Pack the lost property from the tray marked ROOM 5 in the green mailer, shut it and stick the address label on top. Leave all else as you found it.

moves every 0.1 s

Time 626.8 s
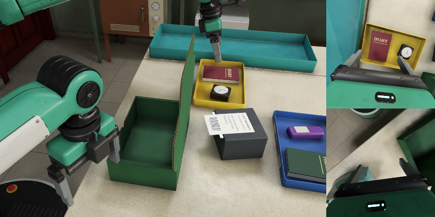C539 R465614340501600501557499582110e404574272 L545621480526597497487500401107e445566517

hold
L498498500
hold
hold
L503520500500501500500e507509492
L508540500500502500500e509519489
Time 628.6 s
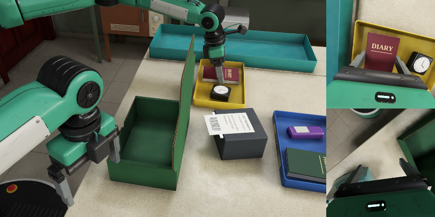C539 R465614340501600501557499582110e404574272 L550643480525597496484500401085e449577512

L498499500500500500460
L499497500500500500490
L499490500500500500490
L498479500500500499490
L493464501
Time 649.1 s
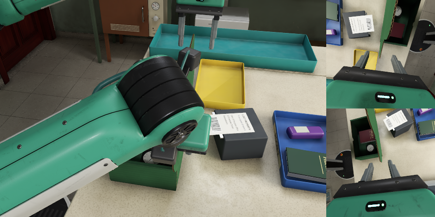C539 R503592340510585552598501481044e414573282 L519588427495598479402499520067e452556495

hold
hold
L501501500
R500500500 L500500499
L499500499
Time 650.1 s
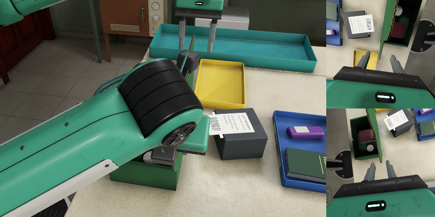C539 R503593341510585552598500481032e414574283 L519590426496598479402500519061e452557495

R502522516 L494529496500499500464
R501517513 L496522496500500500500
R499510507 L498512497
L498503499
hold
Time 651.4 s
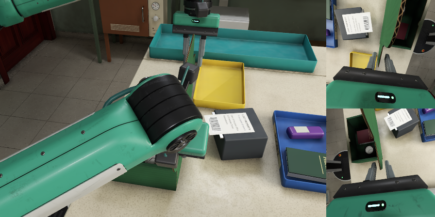C539 R504602347510585552598500481026e415578284 L518600425496598480402500519025e453562498

R497497500 L497498501
hold
L498498500
hold
R499499500500500500474 L499499500500500500475
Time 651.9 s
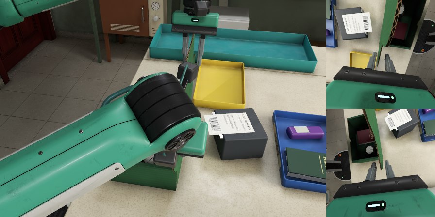C539 R504601347510585552598500481026e415578283 L517600425496598480402500519024e452562498

hold
hold
hold
hold
R496499501500505499500 L496499500500495500500
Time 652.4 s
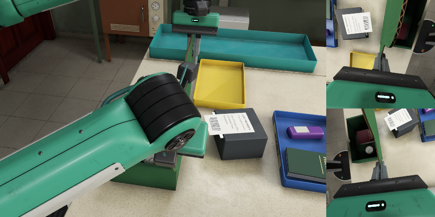C539 R504601347510585552598500480002e415578283 L518600425496598480402500518002e452562498

R492499502500512499500e490497489 L494499500500488499500e497496506
R490499503500517499500 L492499500500484499500
R489499504500518499500 L491499500500482499500
R490500505500518499500 L492499500499481499500
R491500505500518499500 L492499500499481499500
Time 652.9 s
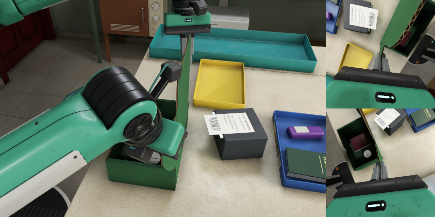C539 R499601348528584546587498451002e408576275 L514600425505598479401502487002e450560504

R491500506500518499500 L492499499499482499500
R491500506500519499500 L492499498499482499500e497495504
R491500506500519499500 L492500498499481499500e497495504
R492500507500518498500 L492500498499481499500e497496504
R492501507500518498500 L492500498499482499500e498496502
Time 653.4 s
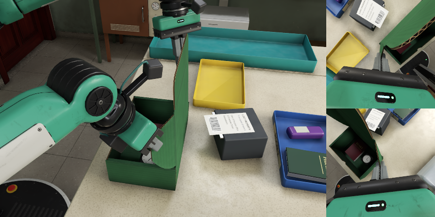C539 R495601351543583536568496427002e403573271 L511600424514597480410504458002e447558508

R492501508500518498500 L492500497498482498500e498496502
R493501508501518498500 L492500497498482498500e498496502
R493501508501518498500 L492500496498482499500
R494501508501517498500 L492500496498482499500
R494501509501517498500 L492501495498482499500
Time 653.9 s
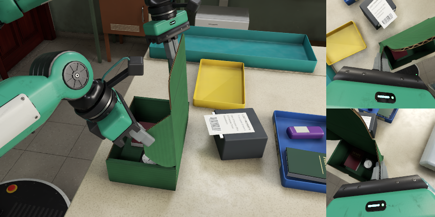C539 R492602354556580520540495408002e403570272 L507601423524596484429505430002e446555510

R495502509501518497500 L493501495497482498500
R495502510501518497500 L493501495497482498500
R495502510501517497500 L493501495497483498500e500494496
R495502510501517497500 L493501495497483498500
R496502510502517496500e514496516 L493502494496482498500
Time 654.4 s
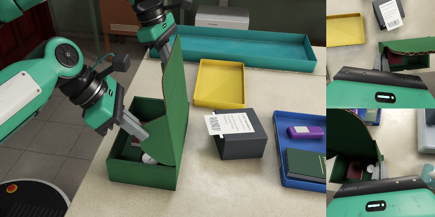C539 R489603359566576500503497400002e409567278 L504601420534593489459504409002e445552510

R497503510502517496500e515496518 L493502494496482497500
R497503510502516495500 L493502494496483497500
R496504510502516494500 L492503494495484496500
R495505510502514492500 L491504495494486494500
R493507509501512490500 L489506496494488492500
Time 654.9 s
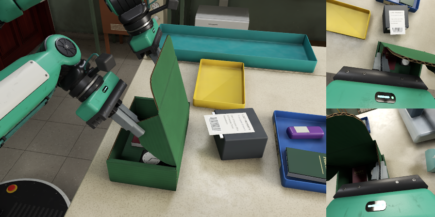C539 R488605363572567482473503404002e416567286 L501603418546588493489498401002e445551509

R491510508500508488500 L488508498494491489500e498500504
R490512506498505485500 L486510499495495486500
R489514505497501484500 L486512501495499484500
R489515504496499483500 L486514501496501483500
R490516503495498483500e505507506 L487515501497502483500
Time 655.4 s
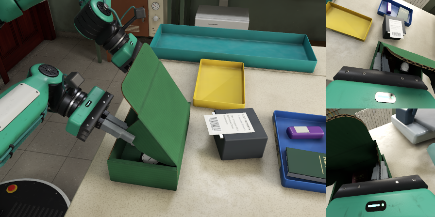C539 R483612366587542475469509405002e419573290 L495609419571570491495492400002e443553513

R491516502495498483500e507498512 L488516501497503483500
R492516505495498484500e512471527 L489515501497503484500
R493516504495498486500e515440549 L490515501498502486500
R495512501495498488500e512434558 L492512500498502488500
Re506461540 L495507499
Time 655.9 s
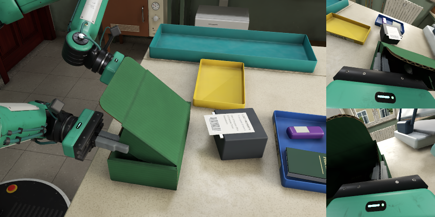C539 R480620366596515475473510404002e425554307 L491616420587548487491491401002e445562514

R499501499 L497502498500502499500
hold
R500500499 L498501497
R500500500500500500500
L499501498500502500540
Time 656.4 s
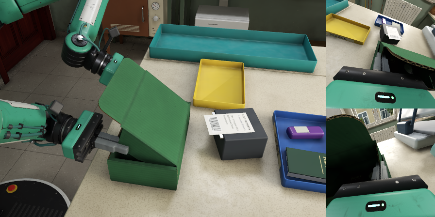C539 R479620366596514475474510404002e425551311 L490617420588547487490491401003e446562514

hold
hold
R500499500
L496497501
L485491502
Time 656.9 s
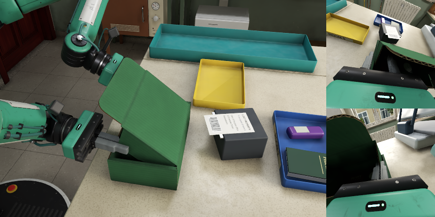C539 R480620366596514475474510404002e425551311 L489616420587547485489491401042e445563515

L476486506501500500500e495491505
L478485512504503500500e489487512
L487487517508507500500
L496490523511510499500
L501492526513511499500
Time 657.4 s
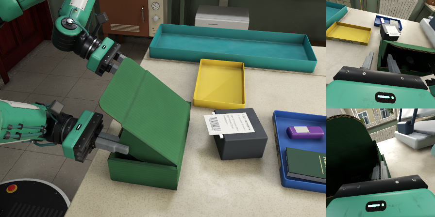C539 R480620366596514475474510404002e425551310 L482610428586548482478503403042e438558524

L503491525514512499500
L504489521514512499500e473490528
L505487515514512500500
L506485508514512500500
L506483502514512499500
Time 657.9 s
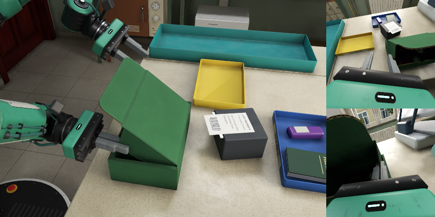C539 R480620366596514475474510404002e425551310 L485604437581553476457527414042e425553537

L506482498515512499500
L507481496515512499500
L507481494514512499500
L507481493514512500500
L506482493514512500500e497478490
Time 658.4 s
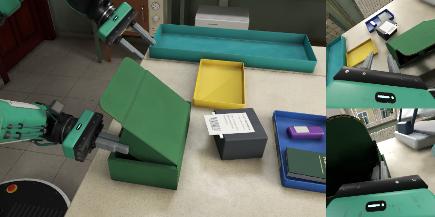C539 R480620366596514475474510404002e425551310 L489596435576559473441545433042e422544536

L505483492514512499500
L503484489514512499500
L501486487514512499500
L499488483514512499500
L497490478514512500500
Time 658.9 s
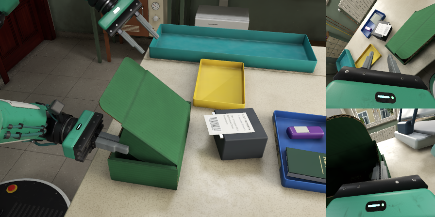C539 R480620366596514475474509404002e425551310 L491588429571565473430560461042e422534529

L495492473514512500500e508478471
L491495469513512499500e509479467
L489497467513512499500e510481466
L489498467514512499500e510483464
L489498467514513499500e509485464
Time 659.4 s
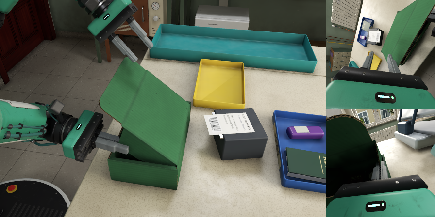C539 R480620366596514475474509404002e425551311 L487586413565572475425566494042e426523512

L489498467514513500500e508487464
L489499469513512500500e507488465
L488502474511510499500
L487506481509508499500
L486511491
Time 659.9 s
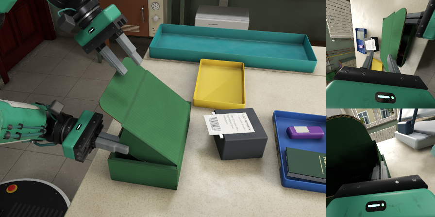C539 R480620366596514475474509404002e425551311 L482587398561576479427565523042e429517495

L486515499
L488517503
L491519502
L494521502e507505495
L497523501500500500500e508506493
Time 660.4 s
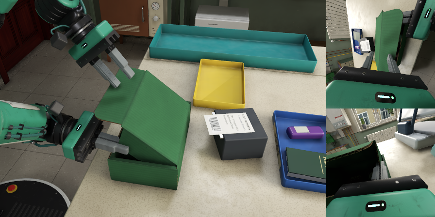C539 R480620366596514475474509404002e425552311 L477597398561576479428565525042e431518494

L502523500500500499500
L506521499499500498500
L510519498499500498500
L511516498
L507509499
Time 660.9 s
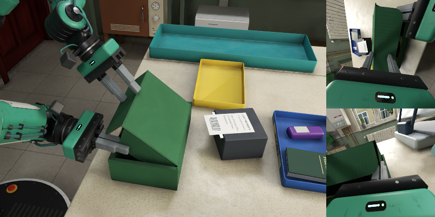C539 R480620366596514475474509404002e425551311 L480606398563575478429567524043e436523491

L501500500
L493489502
L489482503
L492486502500500499500
hold
